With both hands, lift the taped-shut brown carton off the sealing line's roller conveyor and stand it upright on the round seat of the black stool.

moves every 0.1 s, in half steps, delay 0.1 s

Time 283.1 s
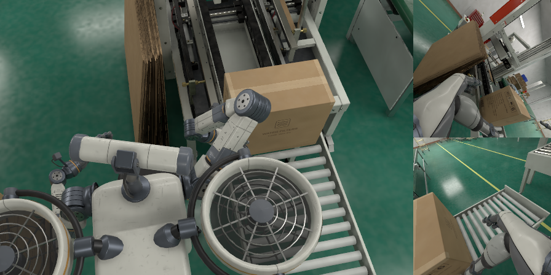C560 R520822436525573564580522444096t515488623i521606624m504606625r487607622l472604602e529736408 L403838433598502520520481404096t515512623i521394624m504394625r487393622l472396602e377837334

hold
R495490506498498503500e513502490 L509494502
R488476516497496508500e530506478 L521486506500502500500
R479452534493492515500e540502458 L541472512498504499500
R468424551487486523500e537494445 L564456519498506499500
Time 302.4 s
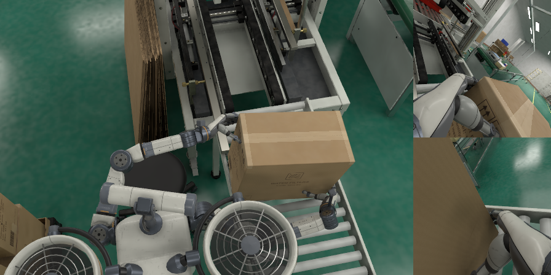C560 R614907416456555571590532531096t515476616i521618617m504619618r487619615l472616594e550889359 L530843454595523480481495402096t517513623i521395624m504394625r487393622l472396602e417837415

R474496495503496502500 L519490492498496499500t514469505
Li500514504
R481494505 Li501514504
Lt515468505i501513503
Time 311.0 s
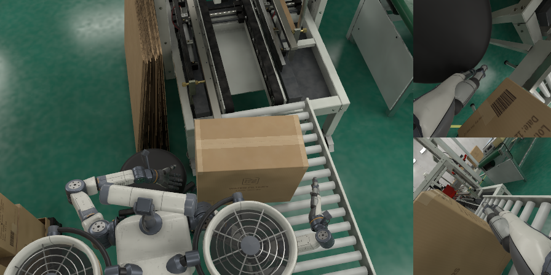C560 R586880403426517565567520571030t556604574i527644597m504654602r482645597l460622585e544893346 L469920439599508507509403476029t561400577i526361602m504351606r483360603l461379588e364879401

Lt500501501i498529512m501521512r501511507l500502502
Lt503503502i497549506m501547513r502535513l503520511
Lt503504503i498544497m501554502r503550505l506539509
Lt504503502m500536495r502541497l506542500
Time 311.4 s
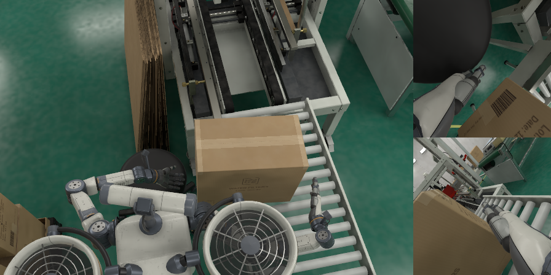C560 R586880403426517565567520571030t556604574i527644597m504654602r482645597l460622585e544893346 L469920439599508507509403476000t562402579i523410610m505398618r485397614l465403600e364879401

Lt502502500m500515496r502525491l503528491
Lt501501500i500504497m500507497
hold
R499500504 L503502500
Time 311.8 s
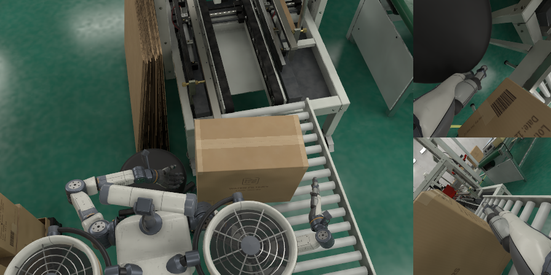C560 R586880403426517565567520571030t556604574i527644597m504654602r482645597l460622585e544893346 L469920439599508507509403476000t564404579i523419605m505415612r487421606l468431591e364879401

R498500516502496501500 L510506500500498503500
R493502535500490503500 L522514502501498506500
R489506563500484503500 L539524502500496510500e541536509
R485506585501480506500 L554532502499496514500e559554505
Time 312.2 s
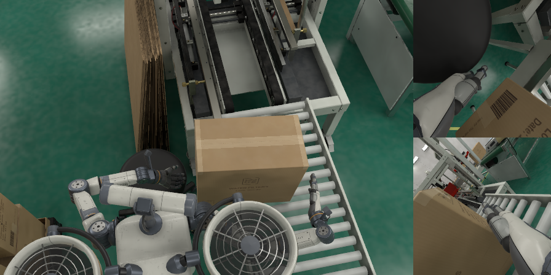C560 R584880411421516560562521576030t556604574i527644597m504654602r482645597l460622585e546892350 L474923440599512508514404476000t564404579i523420605m505416611r487421606l468431591e369883403

R482506595501478506500 L559530502499496514500e570558501
R479506595501478506500 L559524502499496512500e571548499
R479506590501480506500 L557514501498496509500e568538500
R479506580499484504500 L553504503499496507500e564528499
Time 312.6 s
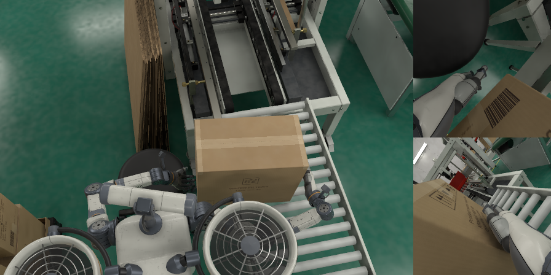C560 R579881430412511546547523585030t556604574i527644597m504654602r482645597l460622585e551889363 L487928440597521511523405478000t564404580i523420605m505416611r487421606l468431591e384893403

R479504560500490503500 L546498503499498507500e555522497
R478502538500494503500 L536492503e545516497
R478500518 L523486500500500503500
R481500505 L513482500
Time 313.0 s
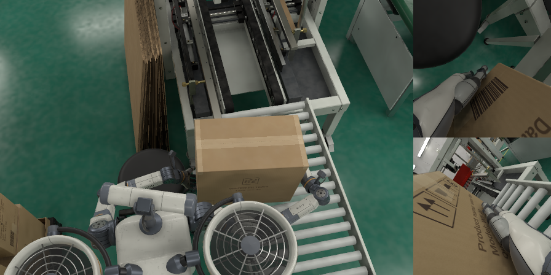C560 R574881440409509541542523588030t556604574i527644597m504654602r482645597l460622585e551889368 L494927441596525511527406478000t564403579i523420605m505416611r487421606l468431591e394896403

R486502499 L511480499
Rt498501501 L508484499501500498500t502503502
Lt503504503
R489502501t499500501 L507490498t504505504
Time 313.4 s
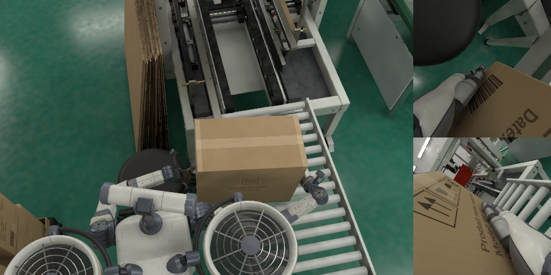C560 R574881439409509541542523588030t557604574i527644597m504654602r482645597l460622585e551890367 L495926441596526513528406479000t561402577i523419605m505416611r487421606l468431591e394896404

Ll501501500
R490502500498498499500 Lt503505505
R490502500 Lt504505505i499501500
Rm500497503 Lt504505505l500501499
